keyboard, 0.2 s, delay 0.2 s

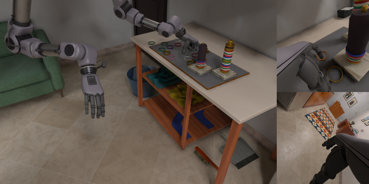R -202 598 713, -19 97 -15, 49 -3 -87, 96, tips 15 -12 123, 26 105 124, 5 106 125, -16 106 122, -40 102 103. L 300 645 1232, 6 94 -33, -96 -3 -27, 32, tips 15 -14 111, 24 -79 111, 5 -44 73, -11 -40 65, -27 -38 59. Base. Camera 1363, -2 59 80, 100 4 0

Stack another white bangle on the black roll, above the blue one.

L> a4 f9 w12 i7 j1
